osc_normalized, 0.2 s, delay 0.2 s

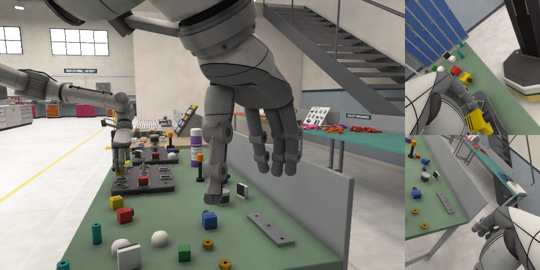R 588 -390 261, 0 0 -100, 94 34 0, 104, tips 9 -10 133, 25 112 135, 6 113 135, -11 113 131. L 573 387 84, 0 0 -100, 26 96 0, 29, tips 15 -26 134, 25 -71 136, 7 -71 135, -11 -47 60. Base. Camera 420 -620 349, 45 88 -15, 89 -45 -1

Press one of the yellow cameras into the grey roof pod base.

[0.000, 0.000, 0.000, 0.000, 0.000, 0.000, -1.00, 0.000, 0.000, 0.000, 0.000, 0.000, 0.000, 0.000, 0.000, 0.000, 0.000, 0.000, 0.000, 0.002, -0.001, -0.063, -0.016, 0.010, 0.015, 0.73, 0.000, 0.000, 0.000, 0.000, 0.000, 0.000, 0.000, 0.000, 0.000, 0.000, 0.000, 0.000, 0.000, 0.000, 0.000]
